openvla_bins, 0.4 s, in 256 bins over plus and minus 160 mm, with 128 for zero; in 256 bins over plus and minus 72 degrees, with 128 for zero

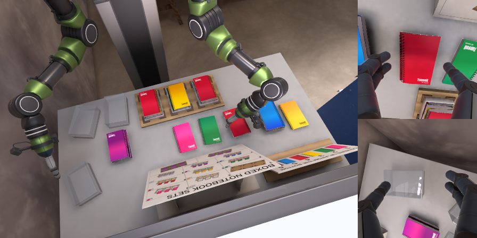R -465 162 747, -14 71 69, -60 -62 51, 102, tips 0 -60 146, 12 59 147, -12 59 146. L 266 11 880, 6 40 91, -95 30 -7, 98, tips 0 58 146, 12 -57 147, -12 -57 147. Base. Camera 881, -6 -40 -91

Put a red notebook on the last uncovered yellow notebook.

128 128 128 128 128 128 207 128 128 128 128 128 128 128 128 128 128 133 148 128 128 127 198 128 128 128 128 128 128 128 128 128 128 128 128
